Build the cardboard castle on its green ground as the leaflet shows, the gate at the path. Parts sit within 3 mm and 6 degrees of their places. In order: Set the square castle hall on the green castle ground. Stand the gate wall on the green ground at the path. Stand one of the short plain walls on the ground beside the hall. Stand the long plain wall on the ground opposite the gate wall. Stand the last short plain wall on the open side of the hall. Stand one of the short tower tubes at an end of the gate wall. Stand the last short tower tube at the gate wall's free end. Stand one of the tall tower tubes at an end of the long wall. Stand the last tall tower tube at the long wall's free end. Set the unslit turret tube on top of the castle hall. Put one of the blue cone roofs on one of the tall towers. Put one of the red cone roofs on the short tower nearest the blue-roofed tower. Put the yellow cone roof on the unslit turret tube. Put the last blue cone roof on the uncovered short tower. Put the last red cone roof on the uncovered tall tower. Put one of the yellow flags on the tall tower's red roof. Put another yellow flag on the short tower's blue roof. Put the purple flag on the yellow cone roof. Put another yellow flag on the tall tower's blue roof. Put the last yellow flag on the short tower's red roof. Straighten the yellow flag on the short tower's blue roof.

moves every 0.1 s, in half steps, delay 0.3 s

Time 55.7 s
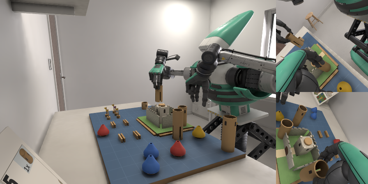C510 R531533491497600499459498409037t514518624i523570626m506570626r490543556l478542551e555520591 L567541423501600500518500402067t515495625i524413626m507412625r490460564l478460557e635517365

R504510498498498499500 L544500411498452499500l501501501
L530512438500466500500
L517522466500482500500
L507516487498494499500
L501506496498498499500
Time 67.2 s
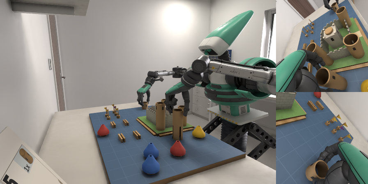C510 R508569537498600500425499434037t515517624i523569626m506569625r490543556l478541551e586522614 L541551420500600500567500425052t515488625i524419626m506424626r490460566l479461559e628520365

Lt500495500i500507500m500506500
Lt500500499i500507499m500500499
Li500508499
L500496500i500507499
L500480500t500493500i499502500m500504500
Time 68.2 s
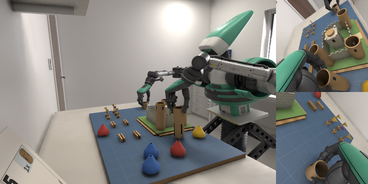C510 R508569537498600500425499434037t515517624i523569626m506569625r490543556l478541551e586522614 L540546420500600500567500425038t515484624i524431626m506432625r490460566l479461559e627519365

L478392541500468500500r500500497l500499498e438456521
L470398552500456500500r500500497l501499498e430448528
L464410567500444500500t500490499r500500497l501499498e428436542
L457424580500434500500i500505499m500505499r500499497l500499498
Ri499495498m501495499 L451442588500426500500t501488498m500506498l500500498
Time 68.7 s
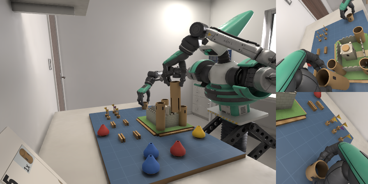C510 R508569537498600500425499434037t515517624i523569626m506569625r490543556l478541551e586522614 L537518426500600500578500438037t515484625i523431626m506432625r490460561l479460555e615510368

L448456596500420500500t501487498i500506499l500499498
L446474599499418502500r499499499
L446490599499418502500l500499499e433430624
L448516596499418502500e445438633
L452540591499422502500r500498499e456454636
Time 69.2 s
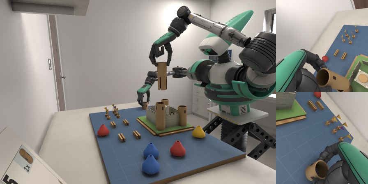C510 R508569537498600500425499434037t515517624i523569625m507569626r490543556l478541551e586522614 L525500447501600501600499495036t515483625i524431626m506432625r490459557l479459552e594491385

L459570574499436502500e467476614
L467592555500452500500e472500583
L481604533500470500500e473520544
L490600517500484500500e477530515
L497576508502494501500
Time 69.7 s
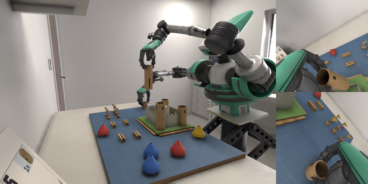C510 R508569538498600500425499434037t515517624i523569625m507569626r490543556l478541551e586522614 L511506471501600500579499561036t515483625i524431626m506432625r490457556l478458551e580477419

L499546502502498501500
L500522500
L502510501
Rt502511499
L501500498
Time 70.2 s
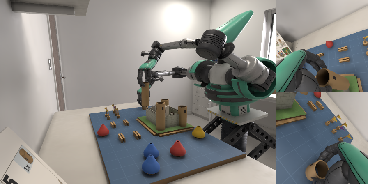C510 R508569537498600500425499434037t515517624i523569625m507569626r490543556l478541551e586522614 L508528476501600500568499573036t515483625i524431626m506432625r490457556l478458551e574483425

hold
hold
L500502500494500498500
L498504499491500496500
hold
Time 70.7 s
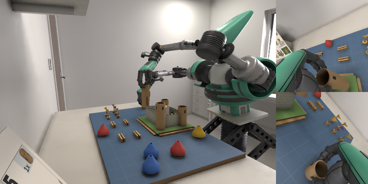C510 R508569537498600500425499434037t516517625i523569625m507569626r490543556l478541551e586522614 L508530476501600501568499573036t515483625i524431626m506432625r490457556l478458551e574484424

hold
hold
Rt500510499i500495500m499495499
hold
L500500500499500502500
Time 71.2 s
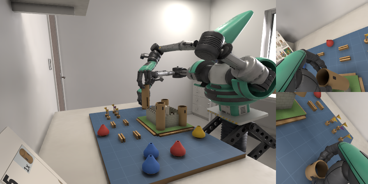C510 R508569537498600500425499434037t516517625i523569625m507569626r490543556l478541551e586522614 L508531476503600496568501573036t515483625i524431626m506432625r490457556l478458551e574484426

L500504500
L502510501
L502514501
L500510500
hold
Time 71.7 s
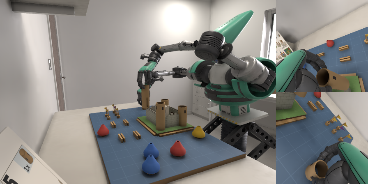C510 R508569537498600500425499434037t516517625i524569626m506569626r490543556l478541551e586522614 L508531476502600496568502573036t515483625i524431626m506432625r490457556l478458551e573484426

L500498500500502500500
hold
hold
L500512500
L500526500
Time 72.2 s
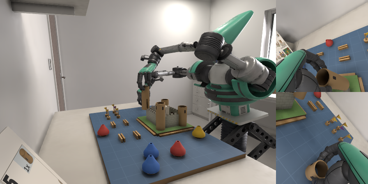C510 R508569537498600500425499434037t516517625i524569626m506569626r490543556l478541551e586522614 L508533476502600496569501572036t515483625i524431626m506432625r490457556l478458551e573485426

L500536500
L500538500
Rt499510498 L503540500e496508499
L503538500501500498500
L500528500
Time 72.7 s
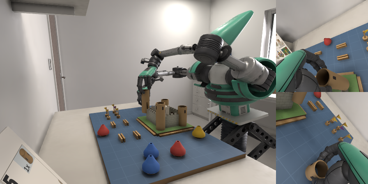C510 R508569537498600500425499434037t516517625i524569626m506569626r490543556l478541551e586522614 L508539476502600496569501572036t515483625i524431626m506432625r490457556l478458551e572487425

L500520500
hold
hold
hold
R501482498 Lt500494499i499503499m500504499
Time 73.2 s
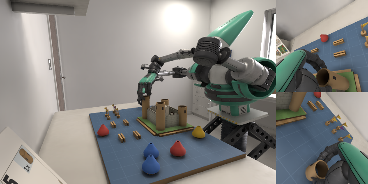C510 R508569537498600500425499434037t514517624i524569626m506569626r490543556l478541551e586522614 L508547476503600496569500572036t515483625i524431626m506432625r490457556l478458551e571489425

R502460494 Lt499500500i500501500m500501500
R507436473500502500500 L501496498t500501500i500499500m500499500
R512422449 L501492498t500501500i500498500m500498500
R518424427500502500500 L500478500t500501500i500497500m500497500
R524434409500502500500t502511498i499495498m501495498e429504461 L499462494t500502500i500497500m500497500
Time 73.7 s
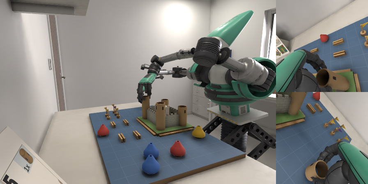C510 R508563536498600500424499435037t514517624i524569626m506569626r490543556l478541551e585522614 L508547476503600496569501572038t515485625i524431626m506432625r490457556l478458551e571489425

R527446398500504500500e419500449 L501446468500506500500t500507500i500489500m500489500r500502503l500502502
R529452395t502512498i499494498m500494498 L501440437500514500500t500511500i500485500m500485500r500503504l501502503
R530460391500502500500t501514498 L501458407501524498500t500515500i500482500m500481500r500502506l501502506
R528462389500504500500 L502482385503528500500i500486500m500485500e551498389
R528464389t500512499 L502500378503530500500t500505499e559512385
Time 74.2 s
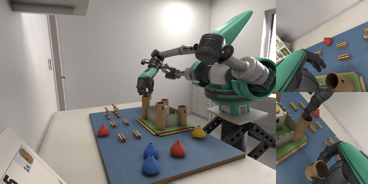C510 R514546514498600499423498437037t515517624i524569625m507569626r490543556l478541551e570523605 L508537472503600496571501570051t515489625i524423626m506424626r490458557l478459552e573487422

R530464391500502500500t500509499i499495499m500495499 L502508378503530500500i499497499r500500502l500500502e564524391
R530470391500504500500 L501512380502530501500t500499500r500500502l500500502e565532404
R530476391t501510499 L501512380502530501500r500500502e568538413
R529492395499502502500 L502516378500528500500r500500502e571542423
R525512407499502502500 L504518379501528498500r500500502l500500501e570544434
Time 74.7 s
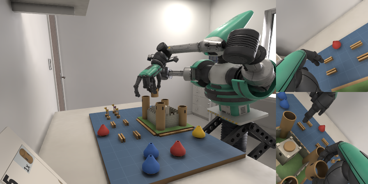C510 R522536484499600499421499439037t515517624i524569625m506569626r490543556l478541551e548520582 L509535441502600498587499549080t515501624i524406626m506406626r490460563l479461558e587488394

R515526442 L501522382503530500500e568548443
R506528477t500512498m500494498 L500530384502530501500e562542456
R502520497t500511498m500495498 L501542390499528502500
R502510501t500510498 L502552398500526500500
R500504500 L502568412502522501500
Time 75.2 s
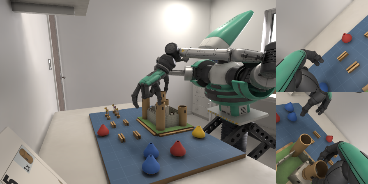C510 R528537462499600500420499441037t515517625i524569625m506569626r490543556l478541551e540517558 L509541408502600500597499523080t515501625i523406625m506406626r490460566l478461559e605499375

L500580431502516501500
L501570461
L501548486499504502500
L501522498
L502506501
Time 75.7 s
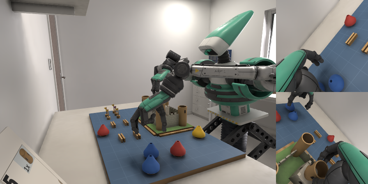C510 R528539461499600499420498440037t515517624i524569625m506569626r490543556l478541551e540518558 L510558385501600500600499503080t515501625i523406625m506406626r490460566l478461560e616510368

hold
hold
R503504500503500502500t500509499i499496499 L499514502t500498500i500504501m500502500
R506508499505500506500t500508500i499497500m500496499r500500501 L499530502501500498500t500496500i500506501m500504500
R504508498t500507500r500499502l500500501 L499544502i500506500m500504500e494504501
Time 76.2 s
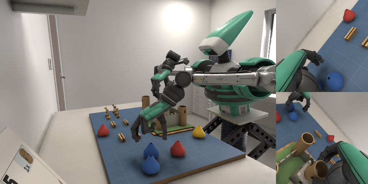C510 R528539462499600499420498440037t515517624i524569625m506569626r490543556l478541551e540518558 L510562384500600500600500502080t515501625i523406625m506406626r490460566l478461560e617512367

R501506498t500506500i500498500m500497499r500499503l501499502 L500550500t500496500i500503500m500505500e497506500
R502508501l501499502 L500546500t500496500i500503500m500505500e497506500
R502510501r500499502l501499502 L502534501t500496500i500504500m500505500
R502512501 L502518501t500496500m500505500
R500510500 Lt500496500i500503500m500505500
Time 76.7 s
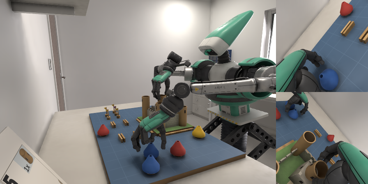C510 R529541461496600501420497440038t515517625i524569626m506569626r490542558l479541553e540518557 L510572385501600500600499502069t515496625i523412626m506411626r490460566l478461560e616514368

R500506500 L500500500t500496500i500504500m500505500
Lt500496500i500504500m500505500
Rt501506499r500500501l500500501 Lt500496500i500504500m500506500
Lt500496500i500505500m500506500
Lt500496500i500505500m500506500
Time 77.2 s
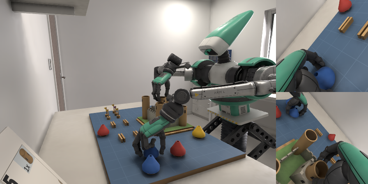C510 R529544461496600501420498440038t515517625i524569626m506569626r490541560l479540554e540519558 L510576385501600500600499502057t515490625i523418626m506419626r490460566l478461560e616515368

Lt500501500i500505500m500501500
Lt500499500i500501500m500502499
Lt500495500m500502499r500500498l500500499
Lr500500497l501500498
Li500501499
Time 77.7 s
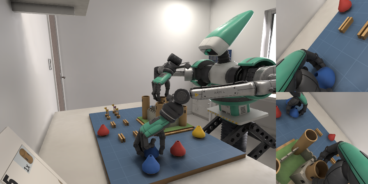C510 R529544461496600501420498440038t515517625i524569626m506569626r490541561l479540555e540519558 L510576385501600500600499502050t515489625i523424626m506424626r490460566l478461560e615515368

Rt500504500m500498500 L500496500t500494499i500503499m500504499r500500498l500500498
Rt500501500i500499500m500499500 L500478500t500489499i500505499m500506499r500500497l500500498
R500498500t500499500i500501500m500501500 L501454506t501487498i500506499m500507498l500500498
R502496501t500499500i500502500m500501500 L506422522r500500497l501499498
R502494501t500498500i500502500m500502500 L511398540i499506500r500500497l501499498
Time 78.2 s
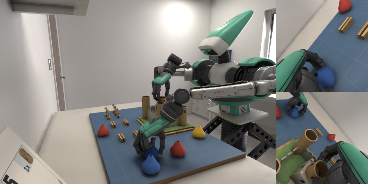C510 R529544461496600501420498440038t515516625i524569626m506570626r490541561l479540555e540519558 L510575385501600500600499502049t515488625i523424625m506424625r490460563l479461557e615515368

R502482501t500498500i500503500m500503500 L517396562m500507499l501499498
R499468504t500495500i500507500m500507500r500500501l500500501e500492497 L523406584501500498500r500499497l500500498e495466506
R492458531500496500500t500491500i500513500m500513500r500500502l500500502e506482526 L528420597e490464510
R484456563500494497500t500487500i500516500m500517499 L530432606t500488499i500506499l500500498e485468511
R477458587500494497500t500486500i500516500m500516499r500500502l500500502 L531444614501500498500e478470514
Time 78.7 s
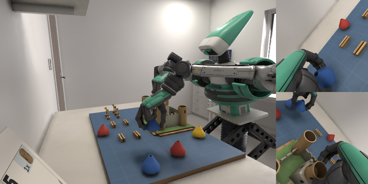C510 R529541462496600501420497440044t515514625i524573626m506573626r490541561l479540555e540519557 L512553395500600500600500502047t516487624i523424626m506425625r490460559l479459554e617510368

R473464599500492497500t500492499r500500502l500500502 L532450617r499499499l500499499e470462521
R474470597498492496500t500498500 L532462617
R477474587498494496500t500501500r500500502 L530476606501500498500
R481486563500496497500l501499501 L520502568t500487499r500498499l500499499
R488496541500496500500r500499501 L509522529
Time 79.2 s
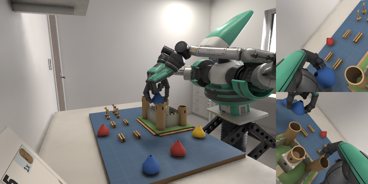C510 R523531481497600501423498436080t515498624i524593626m507593625r490541564l478540558e544516573 L520537425501600501600499503047t515487624i524425626m506425626r490458557l478459552e612501371

R494500518r500499501 L504524505
L502514501
hold
hold
R500500500
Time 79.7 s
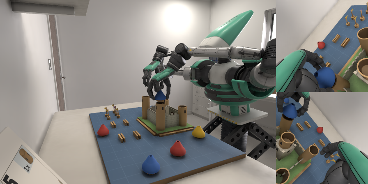C510 R520528494498600499426498433080t515499625i524594626m507594625r490540566l479539559e551518586 L524538437502600502600498503047t515487624i524425626m506425626r490457556l478458551e606497375

hold
Lt501489499i499505499m500506498
L501502498499500502500t501491499i499504499m500505498
L503506500496500502500t501492500i499503500m500504499r500501500
L503506500496500502500t500493499m500503499r500501501l501501501
L502506501t500494500i500502500r500501502l501501502
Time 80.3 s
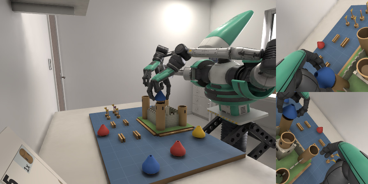C510 R520528494498600500426498433080t515499625i524594626m507594625r490540566l479539559e551518586 L524539437502600502600498502047t515487624i524425625m506425626r490456556l478458551e606498375

L500508500r500501502
L500512500r500501502l500501502
L501512498t500494500m500503500r500501502
L501512498l500501502
Lt500495500m500502500r500500502
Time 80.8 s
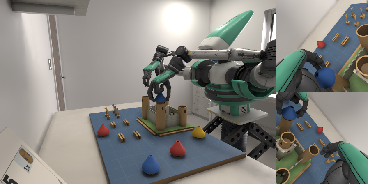C510 R520528494498600500426498433080t515499625i524594626m507594625r490540566l479539559e551518586 L524541437500600500600500502048t516488625i524424626m506425625r490458558l478459552e606498375

Lt500495499l501500501
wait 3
Lt500496500i500501500
L500498500t500499500m500501500
Lt500501500i500499500m500499500
L500494500t500501500i500499500m500498500
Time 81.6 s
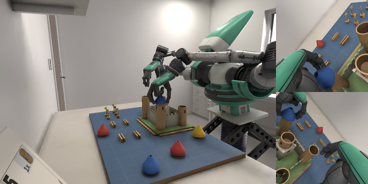C510 R520528494498600500426498433080t515499625i524594626m507594625r490540566l479539559e551518586 L524543437500600500600500502049t516488624i524424626m506425626r490459561l479460555e606499374

L500480500t500502500i500498500m500498500e503488502
L501466496500502500500t500503500i500497500m500497500e506486502
L504468474500514500500t500505500i500493500m500493500r500500501l500500501e527502487
L510478448500528500500t500510500i500487500m500487500r500500502l500500502e549518474
L515510422500538500500t500511500i500486499m500486499l500501504
L518538407500546500500t500507500r500500502
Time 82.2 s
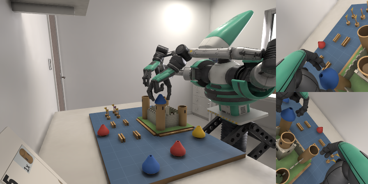C510 R520528494498600500426498433080t515499625i524594626m507594625r490540566l479539559e551518586 L524538436501600499600500501055t515491624i524421626m506421626r490459561l479460555e607497375

L520556401501550498500t500501500i500496500r500500502
L519558402500550500500r500500502
L516556403500550500500l500500501
L518556404500550500500r500501501
L517554411500546500500r500501501
